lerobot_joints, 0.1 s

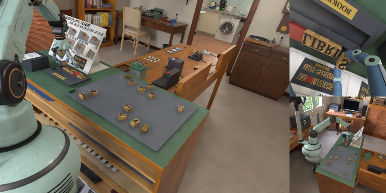R joints 49 47 71 2 52 -48, 394 -502 919, 1 -12 -99, 100 -3 1, 93, tips 0 -111 126, 22 13 147, -23 12 147. Torso joints 276. Base. Camera -586 164 1412, 43 -74 -51, -81 -57 14
{"j1.pos": 49.1, "j2.pos": 46.7, "j3.pos": 70.7, "j4.pos": 1.9, "j5.pos": 51.9, "j6.pos": -47.7, "grip.pos": 65, "thumb_x.pos": 0.0, "thumb_y.pos": -111.4, "thumb_z.pos": 126.2, "index_x.pos": 22.3, "index_y.pos": 12.8, "index_z.pos": 147.1, "middle_x.pos": -23.4, "middle_y.pos": 12.5, "middle_z.pos": 147.3, "t1.pos": 275.8, "forward.pos": 0.0, "left.pos": 0.0, "turn_left.pos": 0.0}

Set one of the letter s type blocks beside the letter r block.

{"j1.pos": 49.2, "j2.pos": 46.8, "j3.pos": 70.9, "j4.pos": 2.0, "j5.pos": 51.5, "j6.pos": -48.3, "grip.pos": 55, "thumb_x.pos": 0.0, "thumb_y.pos": -111.3, "thumb_z.pos": 126.2, "index_x.pos": 15.0, "index_y.pos": 12.5, "index_z.pos": 145.0, "middle_x.pos": -15.3, "middle_y.pos": 11.6, "middle_z.pos": 145.2, "t1.pos": 275.8, "forward.pos": 0.0, "left.pos": 0.0, "turn_left.pos": 0.0}
